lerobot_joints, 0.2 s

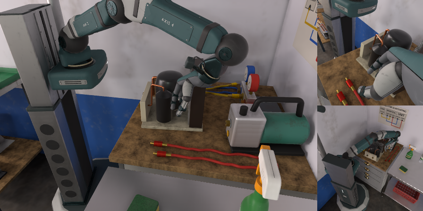R joints 38 59 49 108 -133, 455 -357 369, -38 -26 -89, -26 95 -17, 22, tips 15 21 124, 15 73 126, 6 43 74. Torso joints 680. Base. Camera 402 -918 735, 0 85 -53, 100 -1 -2
{"j1.pos": 38.3, "j2.pos": 58.6, "j3.pos": 49.0, "j4.pos": 108.4, "j5.pos": -132.6, "grip.pos": 23, "thumb_x.pos": 14.8, "thumb_y.pos": 21.4, "thumb_z.pos": 124.1, "index_x.pos": 15.0, "index_y.pos": 72.8, "index_z.pos": 125.6, "middle_x.pos": 6.1, "middle_y.pos": 43.4, "middle_z.pos": 74.0, "t1.pos": 680.0, "forward.pos": 0.0, "left.pos": 0.0, "turn_left.pos": 0.0}

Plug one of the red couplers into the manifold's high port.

{"j1.pos": 38.7, "j2.pos": 65.6, "j3.pos": 46.3, "j4.pos": 109.4, "j5.pos": -134.9, "grip.pos": 23, "thumb_x.pos": 14.6, "thumb_y.pos": 21.2, "thumb_z.pos": 124.1, "index_x.pos": 14.8, "index_y.pos": 72.3, "index_z.pos": 124.8, "middle_x.pos": 5.9, "middle_y.pos": 43.5, "middle_z.pos": 74.0, "t1.pos": 680.0, "forward.pos": -0.1, "left.pos": 0.0, "turn_left.pos": 0.0}
